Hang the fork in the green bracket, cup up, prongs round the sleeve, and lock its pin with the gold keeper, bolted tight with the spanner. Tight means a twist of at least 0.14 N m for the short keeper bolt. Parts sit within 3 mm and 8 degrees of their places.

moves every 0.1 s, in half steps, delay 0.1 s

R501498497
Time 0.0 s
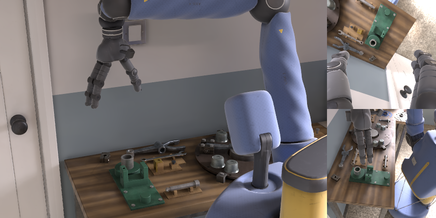C522 R461637623500600500428500431152t500408677i515590678m485590678e575567616

R503508505500502500500e507502510
R509524518500506500500e517504522
R519540533500512500500e524512547
R524556544500516500500e527522573
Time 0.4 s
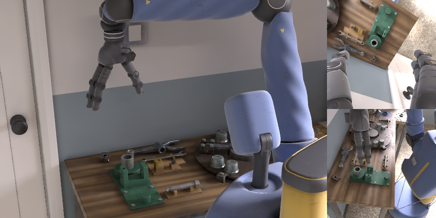C522 R464642628500600500424500435152t500408677i515590678m485590678e578568620

R526566553501518502500e529530587
R527568554504518502500
R527566552504518502500
R529566550505520504500
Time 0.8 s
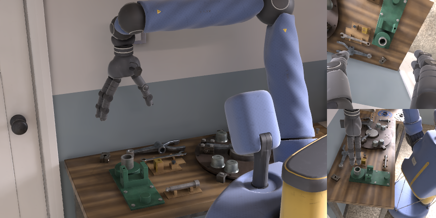C522 R469656639499600501417500445152t500408677i515590678m485590678e583573634

R530568552508520504500e536534565
R530566552512518507500e536530553
R527566552512516507500e533530553
R527568552511514505500e527536559
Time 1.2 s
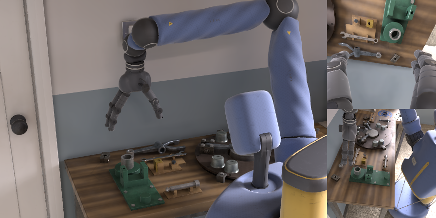C522 R475672651496600508409500458152t500408677i515590678m485590678e590580649

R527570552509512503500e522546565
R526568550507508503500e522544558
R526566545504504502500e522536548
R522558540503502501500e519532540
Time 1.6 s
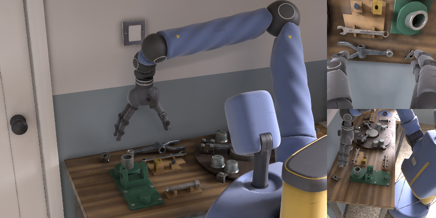C522 R482689665494599513406499465152t500408677i515590678m485590678e597590664

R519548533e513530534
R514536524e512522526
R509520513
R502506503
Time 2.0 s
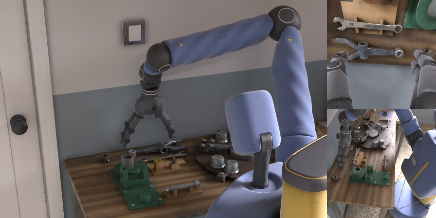C522 R485698671494599514406499466152t500408677i515590678m485590678e599595669

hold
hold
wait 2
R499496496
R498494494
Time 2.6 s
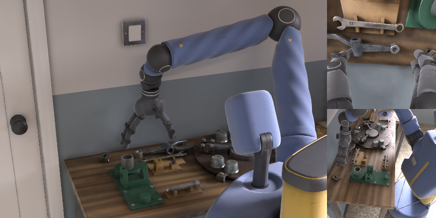C522 R485698672494599514406499465152t500408677i515590678m485590678e599595669

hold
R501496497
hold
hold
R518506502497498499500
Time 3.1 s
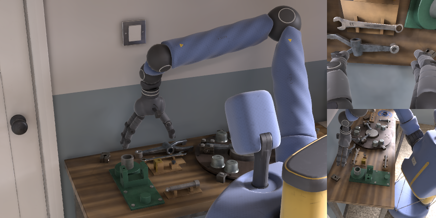C522 R485698671494599514406499465152t500408677i515590678m485590678e599595669

R535516506492498498500
R532522508492498498500
R518526502496498498500
R508526497e501510512
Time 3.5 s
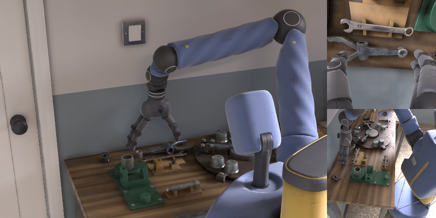C522 R491702673495599509407498464152t500408677i515590678m485590678e604598672

R502522496e498508508
R501522497e496512512
R500522500e497514514
R501512497
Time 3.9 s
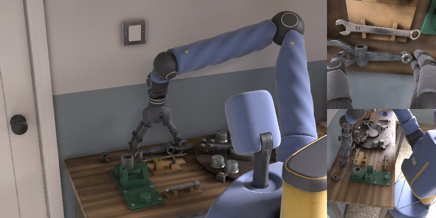C522 R491708673495599509407499464152t500408677i515590678m485590678e603600674

hold
hold
R499496498
hold
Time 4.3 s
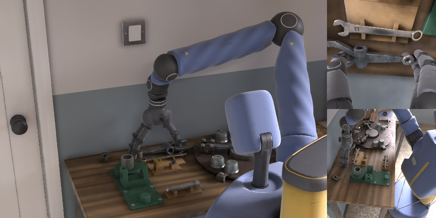C522 R491709673495599509407499464152t500408677i515590678m485590678e603601675

hold
Rt500505500i500495500m500495500
hold
Ri500496500m500496500
Rt500504500i500496500m500496500
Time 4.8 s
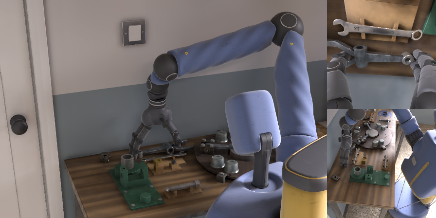C522 R491709673495599509407499464151t500412677i515586679m485586679e603601675

Rt500504500i500496500m500496500
Rt500499500i500496500m500499500
Rt500502501i500499501m500498501
Rt500511503i500492502m500491502
Rt500521505i500486504m500484504
R501498497t500522505i500483504m500482504
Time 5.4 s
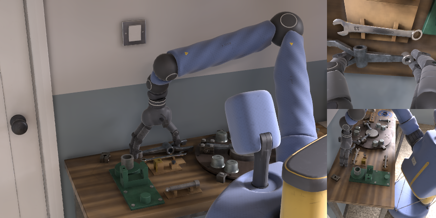C522 R491709673495599509407499464142t500417678i515581679m485582679e603601675

R501492497t500521503i500482503m500482503
R501482497t500521503m500482503
R501472497
R501468497
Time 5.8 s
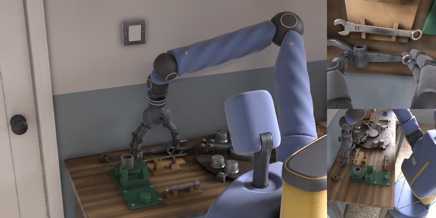C522 R491708673495599509407499464139t500419678i515579679m485580679e604601675

R499466496
R498466497
R499474498
hold
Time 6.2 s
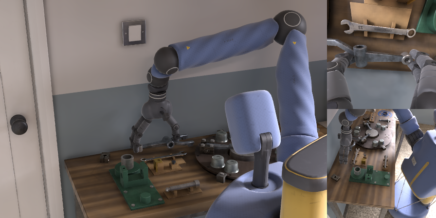C522 R491702673494599509407498464139t500419678i515579679m485580679e605599673

hold
hold
hold
R498474482501492497500e498488487
R496454469501482497500e501478476
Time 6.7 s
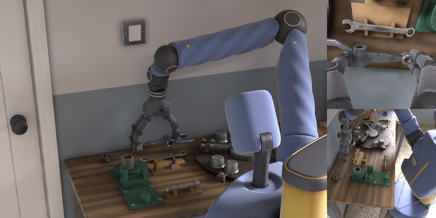C522 R491701673495599509407498464139t500419678i515579679m485580679e605599673

R492440455501472497500e502472470
R489436445501464497500e502470467
R488450438501460497500e499472469
R486466432501456497500e496478476
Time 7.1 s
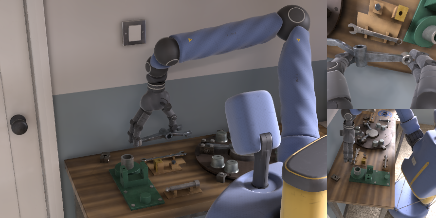C522 R490691664493599508416499445138t500419678i515579679m485580679e606593666

R487482430501454497500e493486486
R488492431499456498500e493494493
R487496430499456498500e484510513
R488496431501456497500e479512519
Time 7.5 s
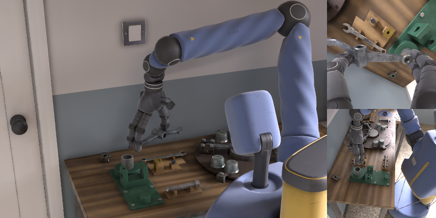C522 R487687649492600505440499420138t500419678i515579679m485580679e604589662

R488498431499454498500e480502506
R486496428499454498500e482494495
R487496427500456500500e482492491
R487496430500456500500e481492489
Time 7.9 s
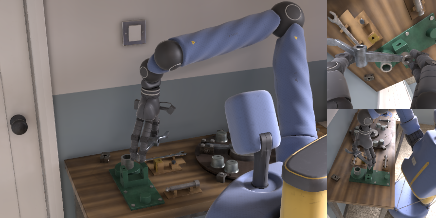C522 R484688634491600502472499404138t500419678i515579679m485580679e599590663

R488498431499454498500e478490488
R488498431501454497500e475490488
R488496431500456500500e475490488
R487496434500458500500e477490487
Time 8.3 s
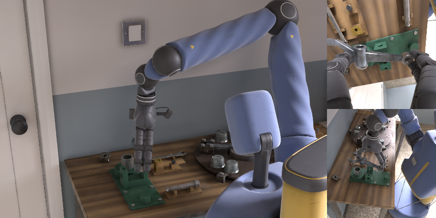C522 R481688618492600499508499400138t500419678i515579679m485580679e593587659

R490496449500468500500e481494489
R492496462500478500500e487496492
R497494481500488500500e496498498
R500494493e502500503
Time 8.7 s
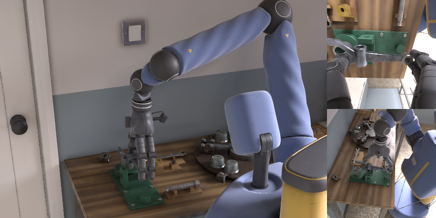C522 R479689607493600496533499406138t500419678i515579679m485580679e588585656

Re505502504
hold
hold
R499502496503500501500
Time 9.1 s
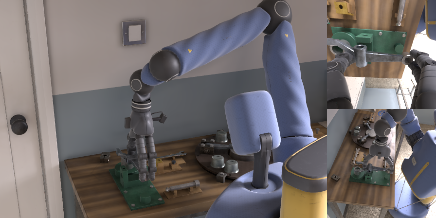C522 R479689606493600496535498406138t500419678i515579679m485580679e588586657

R499512496504500502500
R499514496
R501512497
R501514497e494504506
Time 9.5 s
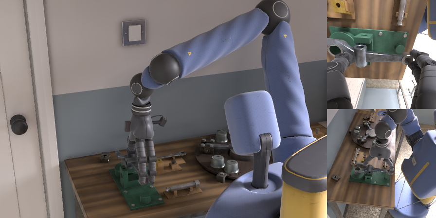C522 R479692606493600496535499406138t500419678i515579679m485580679e586586657

R501518497e493506507
R499522498e491508508
R499524498e491508511
R501518497e494506509
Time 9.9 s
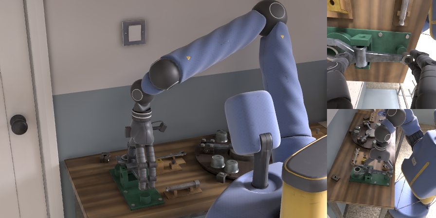C522 R478697606493600496534499406138t500419678i515579679m485580679e584588659

R501512497e496504505
R501508497e498504504
R501504497e498504504
R501500497e499502503
